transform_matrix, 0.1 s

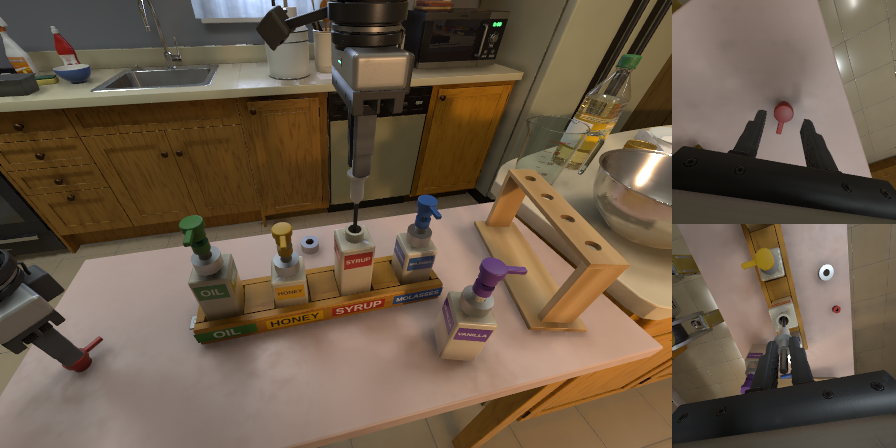R 419 -109 264, 0 0 -100, 100 -3 0, 15. L 379 309 56, 0 0 -100, 64 77 0, 44. Base. Camera 123 -18 424, 75 -16 -64, -21 -98 0
right matrix: 0.033 0.999 -0.002 0.419 0.999 -0.033 -0.002 -0.109 -0.002 -0.002 -1.000 0.264; gripper: 0.015
left matrix: -0.771 0.637 0.002 0.379 0.637 0.771 0.002 0.309 0.000 0.003 -1.000 0.056; gripper: 0.044
base: 0.000 0.000 0.000

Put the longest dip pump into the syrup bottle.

right matrix: 0.033 0.999 -0.002 0.418 0.999 -0.033 0.000 -0.109 0.000 -0.002 -1.000 0.227; gripper: 0.011
